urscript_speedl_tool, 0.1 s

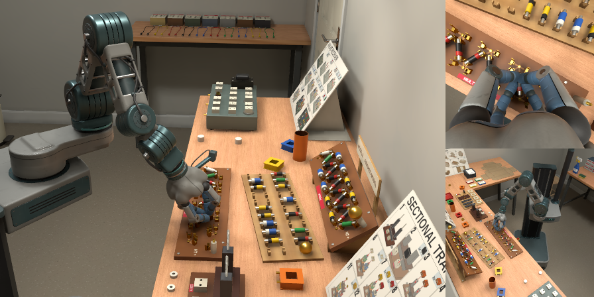R -33 754 1168, 44 87 22, -23 35 -91, 8, tips 0 -10 153, 6 0 151, 0 16 156, -17 0 156. Base. Camera 794, 1 44 90, 100 -1 0

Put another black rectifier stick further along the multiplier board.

speedl(in_tool([-0.009, 0.006, 0.017, 0.00, 0.00, 0.00]), a=5)
rq_move(255)
set_thumb([0.000, 0.000, 0.000])
set_index([0.000, 0.000, 0.000])
set_middle([0.000, 0.000, 0.000])
set_ring([0.000, 0.000, 0.000])
set_base([0.000, 0.000, 0.00])
